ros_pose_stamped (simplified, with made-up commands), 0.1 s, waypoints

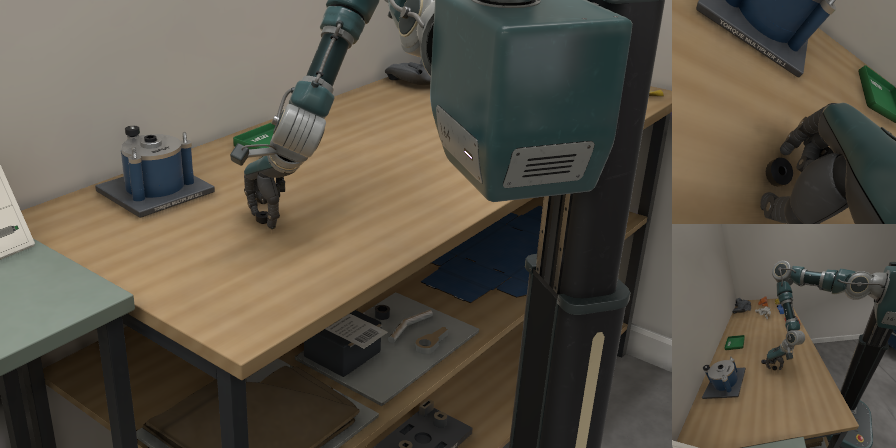R 267 -470 15, 0 -1 -100, 32 -95 1, 27, tips 14 18 124, 15 76 125, 6 44 75, -10 40 66, -22 39 59. Base. Camera 514 959 731, -23 -86 -45, -97 26 1
pose: {position: {x: 0.2665, y: -0.4702, z: 0.0147}, orientation: {x: 0.987, y: 0.161, z: 0.000, w: 0.005}}
gripper: {position: 0.0274}
thumb: {thumb_x: 0.0145, thumb_y: 0.0177, thumb_z: 0.1241}
index: {index_x: 0.0151, index_y: 0.0763, index_z: 0.1254}
middle: {middle_x: 0.0063, middle_y: 0.0437, middle_z: 0.0746}
ring: {ring_x: -0.0098, ring_y: 0.0404, ring_z: 0.0661}
little: {little_x: -0.0215, little_y: 0.0390, little_z: 0.0595}
base: {forward: 0.0000, left: 0.0000, turn_left: 0.000}

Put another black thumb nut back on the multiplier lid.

pose: {position: {x: 0.2661, y: -0.4701, z: 0.0151}, orientation: {x: 0.987, y: 0.161, z: 0.000, w: 0.005}}
gripper: {position: 0.0200}
thumb: {thumb_x: 0.0155, thumb_y: 0.0227, thumb_z: 0.1242}
index: {index_x: 0.0151, index_y: 0.0713, index_z: 0.1254}
middle: {middle_x: 0.0062, middle_y: 0.0438, middle_z: 0.0747}
ring: {ring_x: -0.0099, ring_y: 0.0403, ring_z: 0.0665}
little: {little_x: -0.0212, little_y: 0.0387, little_z: 0.0597}
base: {forward: 0.0001, left: 0.0000, turn_left: 0.000}
